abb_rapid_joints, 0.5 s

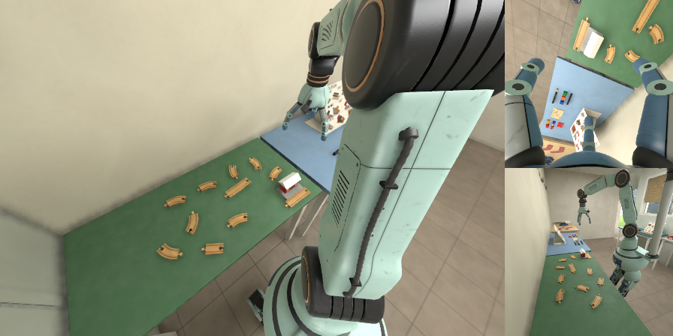R joints 43 7 96 2 69 -37, 326 -309 406, -1 -6 -100, 99 -10 -1, 140, tips 0 -78 147, 67 39 147, -67 39 146. Torso joints 289. Base. Camera 33 163 777, 52 -40 -76, -61 -79 0
MoveAbsJ [43.0,7.3,96.5,1.6,69.2,-37.4], vmax, fine, tool0;
g_MoveTo 140.0;
Set_thumb [0.0,-78.3,146.8];
Set_index [67.4,38.8,146.5];
Set_middle [-67.5,38.8,146.5];
Set_torso [289.0];
Set_base [0.0,0.0,0.0];

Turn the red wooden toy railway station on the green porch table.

MoveAbsJ [42.9,7.8,97.7,0.5,73.6,-42.2], vmax, fine, tool0;
Set_index [67.4,38.9,146.6];
Set_middle [-67.4,38.9,146.6];
Set_base [-0.1,-0.1,0.0];
